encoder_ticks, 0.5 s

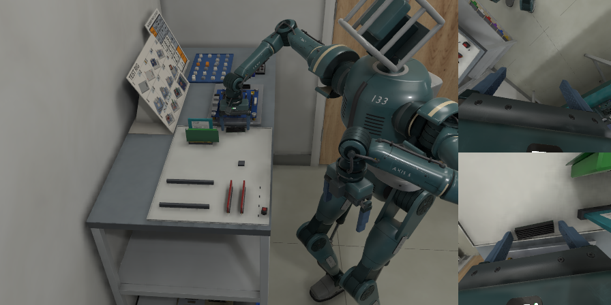R joints 67 101 -91 112 -95 68 -47, 285 -500 876, -1 0 -100, 86 -51 0, 93. L joints 106 58 -84 108 105 -105 53, 413 262 1115, 0 0 -100, 0 100 0, 110. Torso joints 411. Base. Camera 1015 811 1916, -37 -70 -62, -87 50 -4
2816,3200,1016,3324,970,2817,1511,93,3254,2706,1089,3282,3238,850,2651,110,411,0,0,2048

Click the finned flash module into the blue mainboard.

2813,3200,1011,3320,973,2805,1506,53,3254,2706,1089,3282,3238,850,2651,110,411,0,0,2048
